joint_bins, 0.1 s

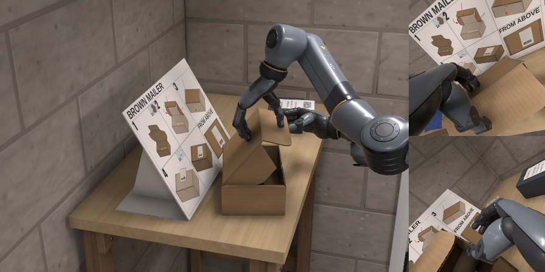R joints -13 13 -21 115 -61 -41 155, 568 -216 136, 93 33 -13, 33 -94 -3, 31, tips 17 23 124, 26 71 125, 6 71 125, -15 70 121. L joints 72 13 -48 79 46 -103 67, 603 -86 188, -29 -2 -96, -95 -6 29, 66, tips 16 -5 124, 27 -88 125, 6 -88 124, -16 -87 121. Torso joints 667. Base. Camera 598 1235 773, 10 -90 -42, -99 -10 -2

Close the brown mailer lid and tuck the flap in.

118 133 135 134 133 135 129 84 128 128 128 128 128 128 128 128 128 128 128 128 127 128 127 129 127 128 128 168 129 125 128 128 129 128 128 129 129 128 132 128 128 128 128 128
